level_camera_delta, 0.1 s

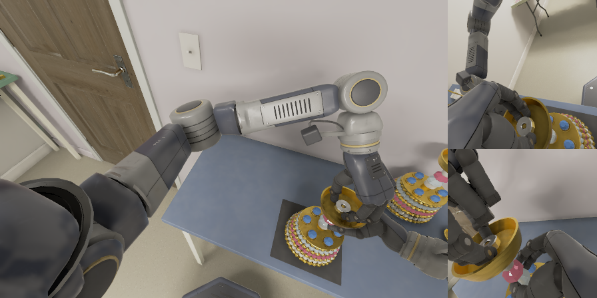R 262 480 182, -91 41 10, 11 0 99, 22, tips 15 28 124, 24 64 125, 6 67 125, -10 43 56, -22 42 51. L 253 401 179, 0 100 -1, -38 1 92, 24, tips 17 -26 124, 24 -64 125, 6 -66 125, -10 -40 58, -22 -40 53. Base. Camera 628, 0 76 65, 100 0 0

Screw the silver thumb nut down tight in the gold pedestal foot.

R499502500501500500485t494514496i500496499m500490497r500499500l500500500 L501498501501499500504t500502500i500496500m500496500r500500500l500500500 B500500500
